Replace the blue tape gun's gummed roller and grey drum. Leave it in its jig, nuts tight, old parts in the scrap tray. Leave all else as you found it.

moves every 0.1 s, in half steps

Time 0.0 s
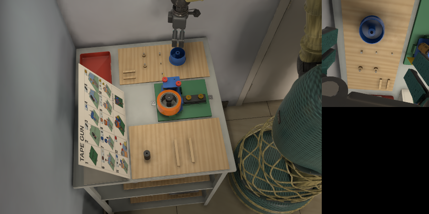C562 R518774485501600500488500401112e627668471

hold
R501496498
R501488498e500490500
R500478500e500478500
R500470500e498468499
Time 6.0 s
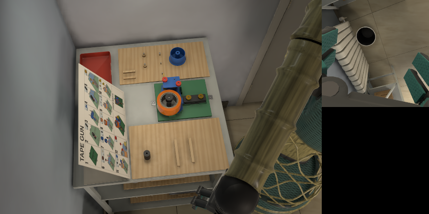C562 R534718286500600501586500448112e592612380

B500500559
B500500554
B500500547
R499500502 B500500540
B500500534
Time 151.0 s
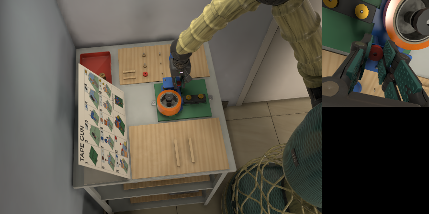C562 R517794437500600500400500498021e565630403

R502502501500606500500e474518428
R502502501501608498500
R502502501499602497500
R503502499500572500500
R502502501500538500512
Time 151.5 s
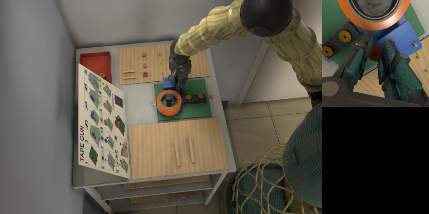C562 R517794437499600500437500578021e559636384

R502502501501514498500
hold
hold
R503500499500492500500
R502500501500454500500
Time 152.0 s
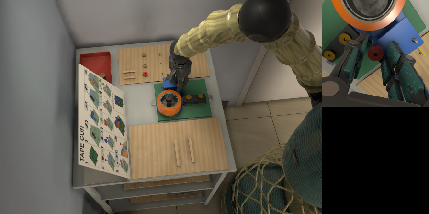C562 R517794437500600500441500581033e558637382

R502500501500414500500
R500498500500394500500
R500498500500392500500
R499498497500392500500
R499502497500392500500
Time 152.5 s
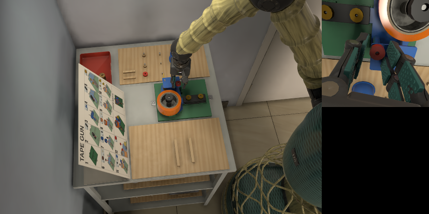C562 R517794437500600501400500501033e565631401

R500502500500392500500
R500500500500394500500
R501498498500392500500
R501498498500394500500
R501498498500394500500
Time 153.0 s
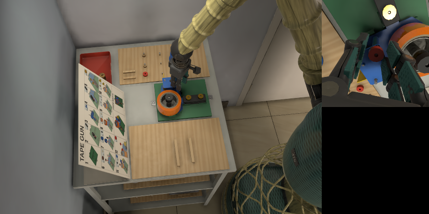C562 R517794437500600500448500414033e571629421

R500498500500394500500
R500498500500394500500
R494502498500392500500e524514580
R498502499502392501500
R500498500499394502500
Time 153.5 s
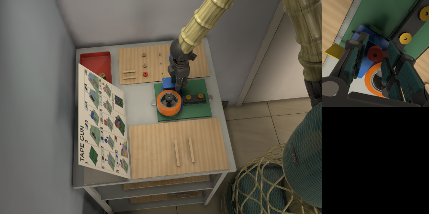C562 R517794437500600500547500412033e578632441

R503498499500394500500
R500500500502394501500
R498500499502394501500
R501500498500398500500e529542590
R503500499500428500500
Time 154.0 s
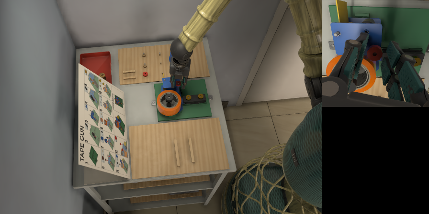C562 R517794437500600500600500492033e585640464

R500500500500464500500
R499500497500486500500
hold
hold
R502498501500500500479
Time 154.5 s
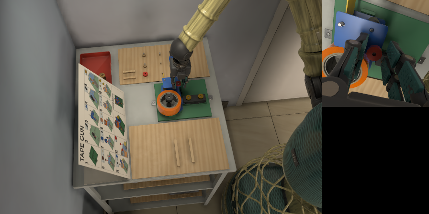C562 R517794437500600500600500509033e587643468

hold
hold
hold
hold
hold
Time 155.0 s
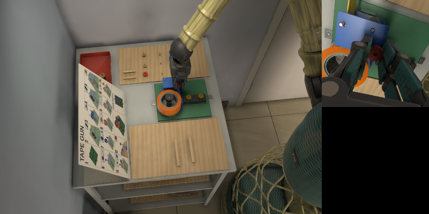C562 R517794437500600500600500509021e587643468

R501500498500546500500
R501500498500592500500
R501500498500608500500
R502500501501610498500e473466417
R500500500501608498500
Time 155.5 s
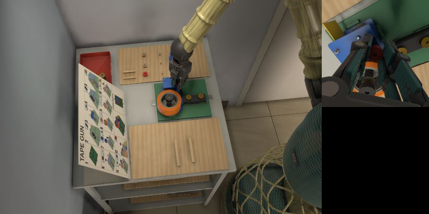C562 R517794437500600500572500431021e581635452

R500500500500608500500
R500500500500608500500
R500500500499608497500
R500502500498608499500
R500502500500608500500
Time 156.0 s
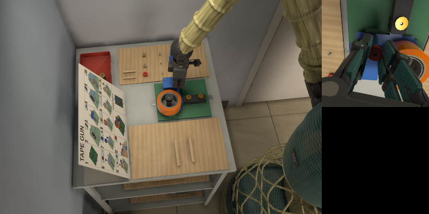C562 R517794437500600500478500402021e574630430

R500502500500608500500
R500502500500608500500
R502502501498608499500
R502502501498606499500
R502502501500606500500
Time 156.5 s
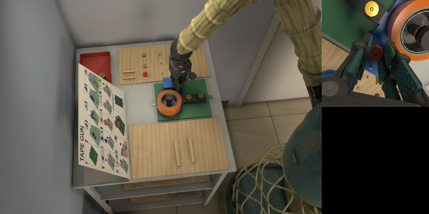C562 R517794437500600500406500467021e568629411

R502502501500608500500e475510430
R502502501501608498500
R504502501501606498500
R502502501500608500500
R504502501501602498500
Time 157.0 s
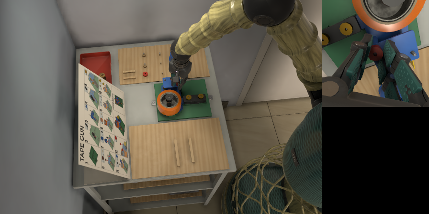C562 R517794437499600500417499556021e561633391

R502502501501572498500
R503502499501538498512
R504502501498514499500
hold
R500500500501500498500
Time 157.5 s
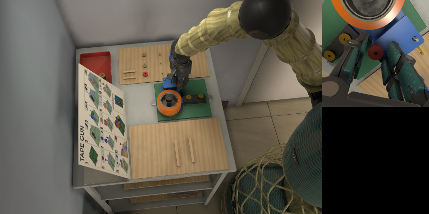C562 R517794437500600499443500582033e558636383

R499500497503492499500
R501500496500454500500
R502500501500414500500
R501498503500396500500
R500498500500392500500
